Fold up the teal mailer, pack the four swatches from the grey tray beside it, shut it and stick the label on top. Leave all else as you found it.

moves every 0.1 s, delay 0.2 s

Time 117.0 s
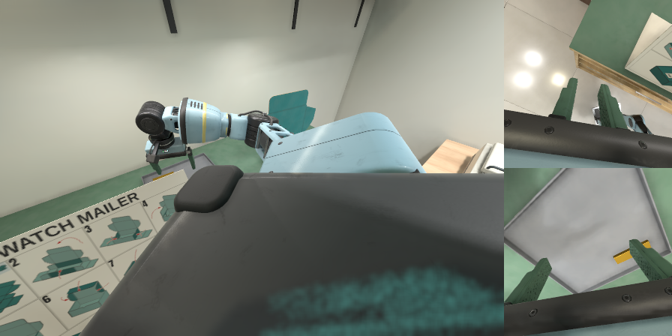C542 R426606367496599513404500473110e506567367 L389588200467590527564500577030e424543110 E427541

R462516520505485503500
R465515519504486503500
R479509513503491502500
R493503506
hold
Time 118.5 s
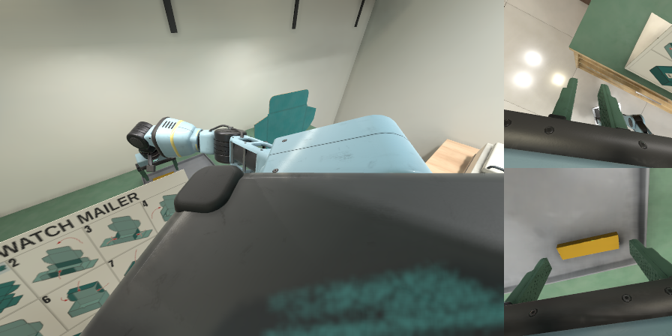C542 R401628384488597519416500446110e483573356 L389588200467590527564500577030e424543110 E427541

hold
hold
R500501500500500499469
hold
hold
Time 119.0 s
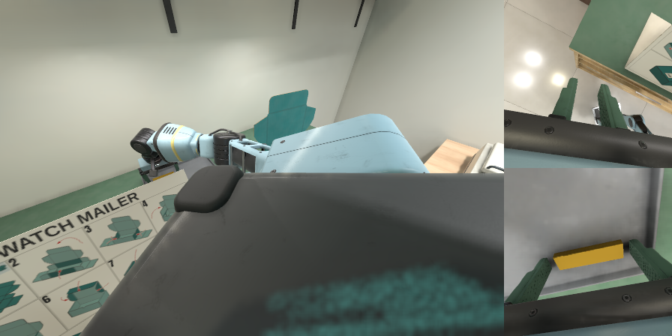C542 R401633384487597519416499446110e482575355 L389588200467590527564500577030e424543110 E427541

hold
hold
hold
R501485501
R503468500
R514458497
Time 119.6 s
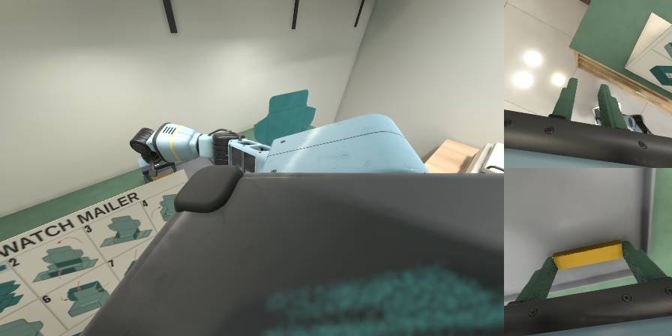C542 R401632384488598519416500446090e482575355 L389588200467590527564500577030e424543110 E427541

R530463492
R546477490500501500500e550491524
R556492488499501500500e559491523
R561500490499501500500
R562499492499501500500
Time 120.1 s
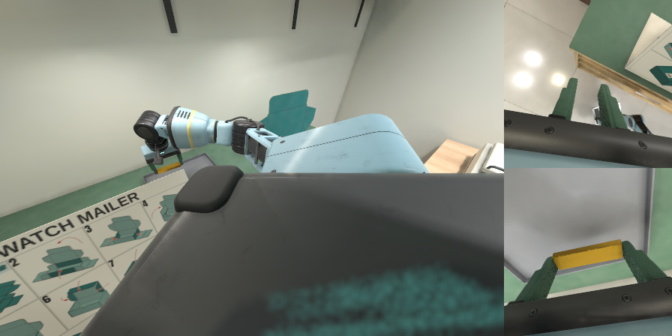C542 R416616381488597520416500446090e496570363 L389588200467590527564500577030e424543110 E427541

R562496495
R563494499499501500500
R562491502
R562488504
R561486507499501499500
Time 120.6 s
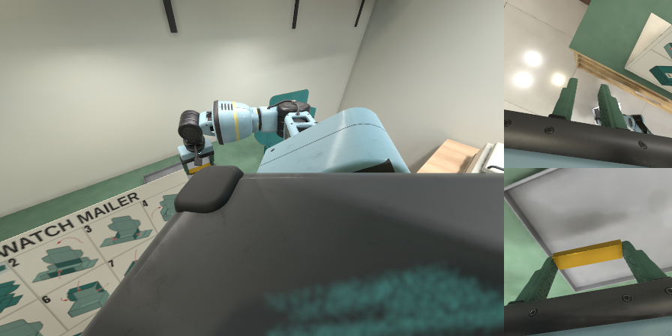C542 R450614378488597520415500447090e530559369 L389587200467590527564500577030e424543110 E427541

R561485509e551452480
R560485512500501500500e550455474
R559485515e545460470
R559487517500501500500e540466468
R559491518e535473468
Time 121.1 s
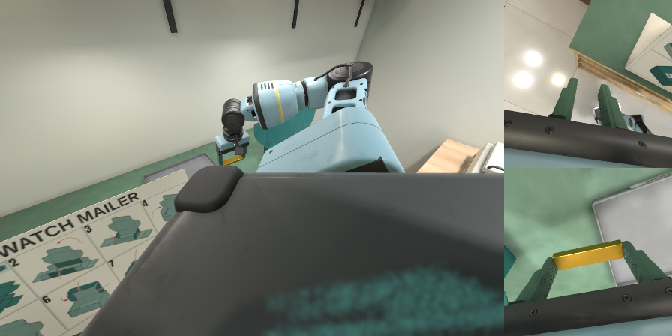C542 R482607382488597519414500448090e559534361 L389587200467590527564500577030e424543110 E427541

R559493520e531480468
R559495521500501499500e527486471
R558497523e523493474
R557498525e520498478
R553500525e516502483
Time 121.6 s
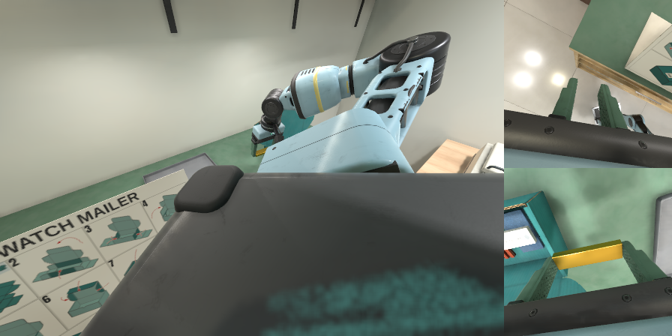C542 R511604391488597519414500449090e577520344 L389588200467590527564500577030e424543110 E427541

R550499524501501499500e514505488
R545499523e510507492
R541499522e507508495
R539499521
R536499519500501500500
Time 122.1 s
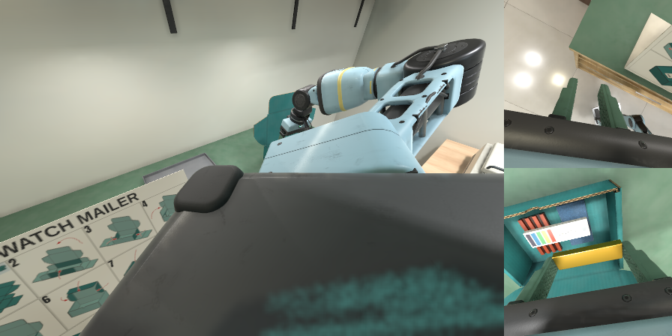C542 R538604405489597520413500450090e585522335 L389588200467590527564500577030e424543110 E427541

R522500512
hold
R500499500
hold
R499501500
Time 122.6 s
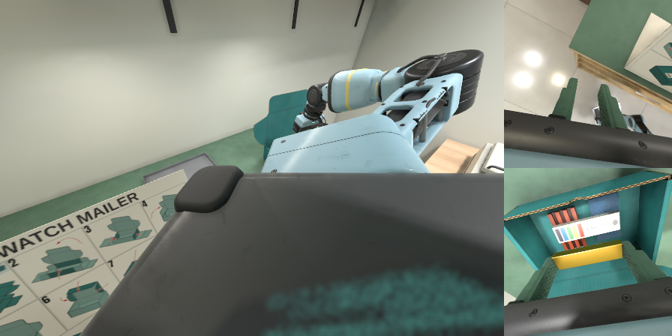C542 R553604412489598519413500451090e587526335 L389587200467590527564500577030e424543110 E427541

R497513504500499500500
R494526507500498500500
R495534505
R499535501
R501529500
